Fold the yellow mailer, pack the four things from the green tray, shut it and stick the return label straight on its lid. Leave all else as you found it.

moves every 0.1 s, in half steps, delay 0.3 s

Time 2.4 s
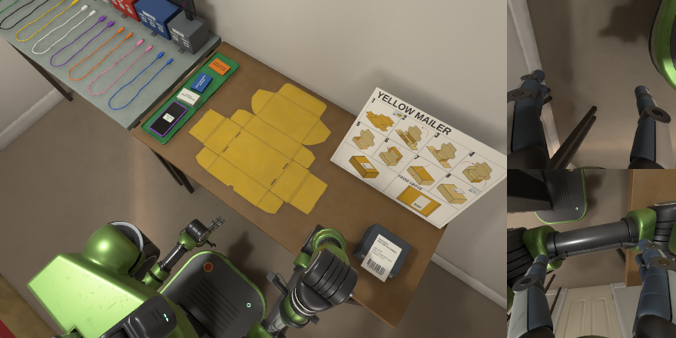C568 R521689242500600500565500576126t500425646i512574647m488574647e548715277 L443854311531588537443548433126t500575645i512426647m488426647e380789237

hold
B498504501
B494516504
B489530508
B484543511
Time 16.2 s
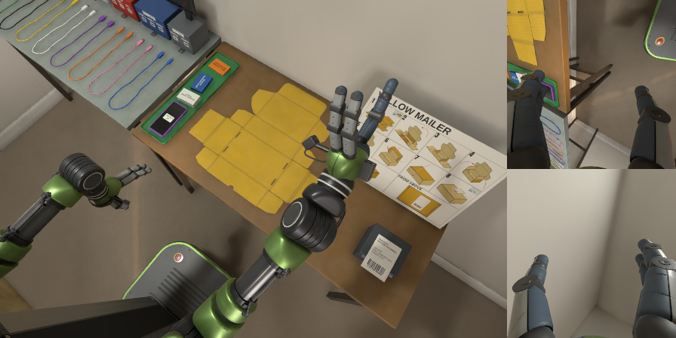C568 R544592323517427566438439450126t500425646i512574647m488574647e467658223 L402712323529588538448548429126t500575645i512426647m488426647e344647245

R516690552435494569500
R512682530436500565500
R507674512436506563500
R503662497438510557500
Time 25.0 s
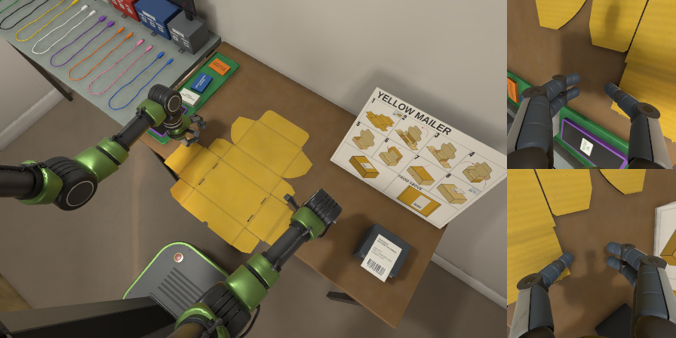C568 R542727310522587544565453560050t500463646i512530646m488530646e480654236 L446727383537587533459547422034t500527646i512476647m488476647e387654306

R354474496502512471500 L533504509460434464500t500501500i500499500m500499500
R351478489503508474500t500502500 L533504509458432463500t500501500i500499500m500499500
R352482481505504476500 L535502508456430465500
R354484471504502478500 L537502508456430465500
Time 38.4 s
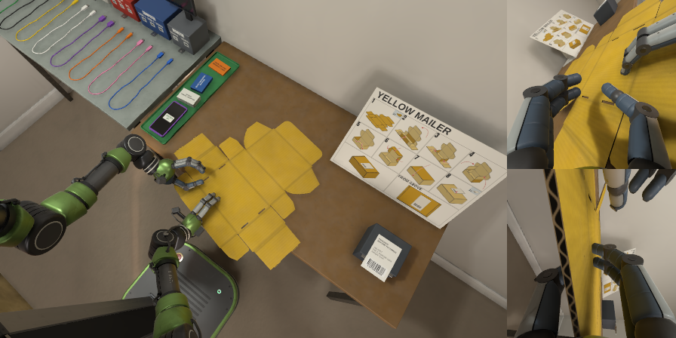C568 R462736320561511579507401509000t500493644i512507647m488507647e459658217 L451723337598519494482573435029t500524645i512477646m488477646e371658282

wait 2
L512502508500524500500t500509500i500491500m500491500
L528498518498544501500t500517500i500483500m500483500
L539476532483544501500
L545454540466528503500t500509500i500491500
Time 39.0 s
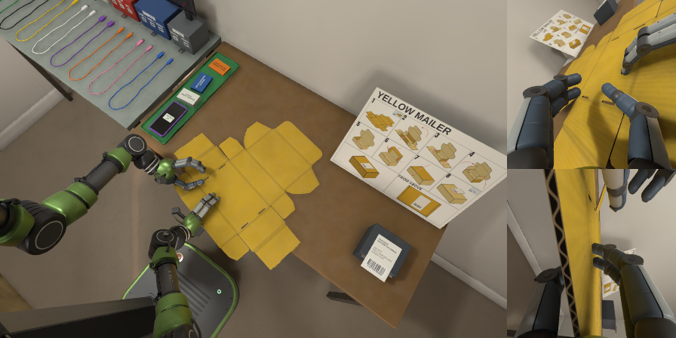C568 R462736320561511579507401509000t500493644i512507647m488507647e459658217 L452723338598519494482573435029t500524645i512477646m488477646e371658282

L546442544448510508500
L549440547436496513500
L548448545428488519500
L548456543427482523500
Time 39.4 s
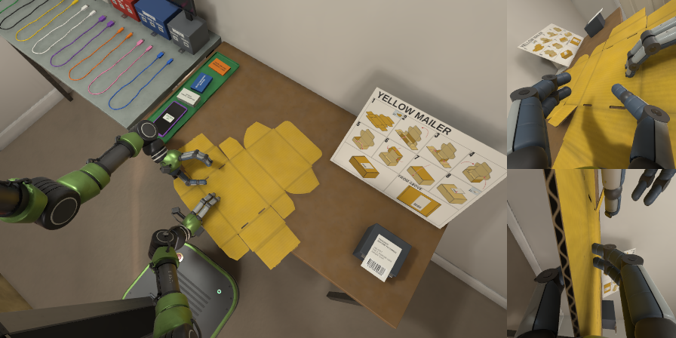C568 R462736320561511579506401509000t500493644i512507647m488507647e459658217 L457719342595518473468566432062t500540645i512461646m488461646e380656302

L547464540428480527500
L545470538431478532500
L544478535430478534500
L538482536435478531500
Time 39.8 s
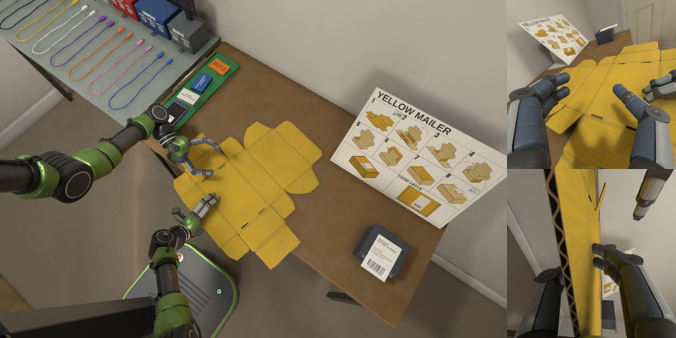C568 R462736320561511579506401509000t500493644i512507647m488507647e459658217 L465711349595517473468532411063t500541645i512461646m488460646e387651314

L509488548452484524500
L475496559473490513500
L446508558494488513500
L434520542506482516500
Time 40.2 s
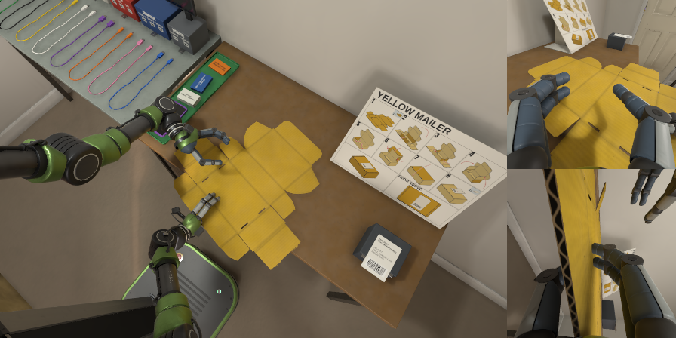C568 R462736320561511579506401509000t500493644i512507647m488507647e459658217 L472708355594525476477492403063t500541645i512461646m488460646e392646323

L438526514509480526500
L451526490509480534500
L471524463508482546500
L494522442505482557500
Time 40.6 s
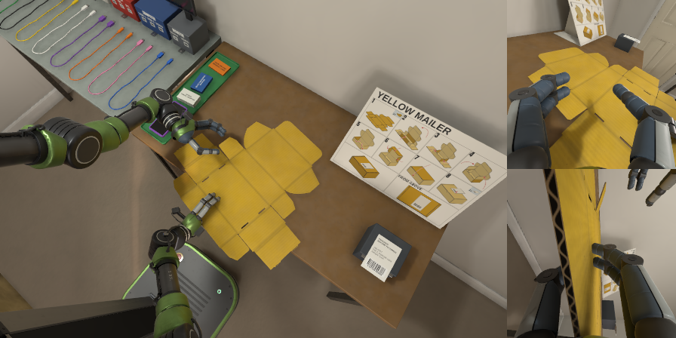C568 R462736320561511579506401509000t500493644i512507647m488507647e459658217 L466709364593530480484485402063t500541645i512461646m488460646e390645327

R499500502502500501500 L518522428502478567500
L536524425503472571500
L552526425503462569500
L562528428504454566500
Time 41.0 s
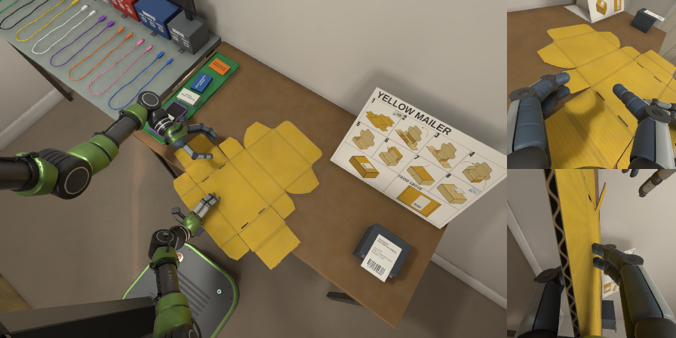C568 R462736320561511579506401509000t500493644i512507647m488507647e459658217 L460714360585551491497487401063t500541645i512461646m488460646e383653310

L570530428507444556500
L573534425508436546500
L575538417509428534500
L572542416510426524500
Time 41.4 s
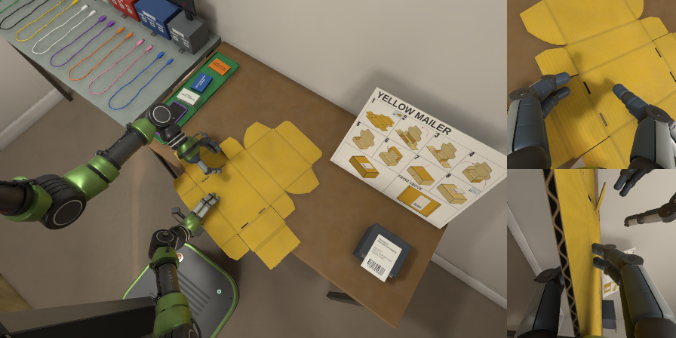C568 R462736320561511579507401508000t500493644i512507647m488507647e459658217 L468720348556583508523494403063t500541645i512461646m488460646e381657293

L552540434507444510500
L528538460
L511536482
L502536494
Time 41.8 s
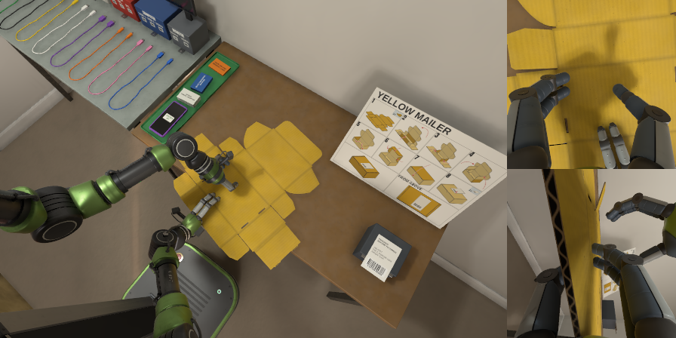C568 R462736320561511579507401508000t500493644i512507647m488507647e459658218 L479727336530591529557507418063t500541645i512461646m488460646e381658288

L501526498
hold
hold
Lt500503502
